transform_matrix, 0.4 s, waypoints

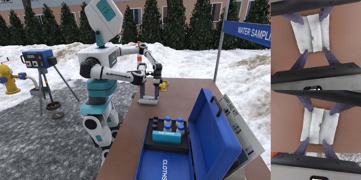R 339 121 37, -2 -12 -99, -11 -99 12, 60. L 465 105 37, -1 -11 -99, 11 99 -11, 70. Base. Camera 479 -1127 667, -15 90 -42, 99 14 -5
right matrix: 0.994 -0.112 -0.018 0.339 -0.113 -0.987 -0.117 0.121 -0.005 0.118 -0.993 0.037; gripper: 0.060
left matrix: -0.994 0.111 -0.010 0.465 0.111 0.987 -0.113 0.105 -0.003 -0.114 -0.994 0.037; gripper: 0.070
base: 0.000 0.000 0.000

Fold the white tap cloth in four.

right matrix: 0.994 -0.113 -0.004 0.339 -0.113 -0.993 -0.025 0.119 -0.001 0.025 -1.000 0.036; gripper: 0.070
left matrix: -0.994 0.112 0.001 0.463 0.112 0.993 -0.027 0.103 -0.004 -0.026 -1.000 0.036
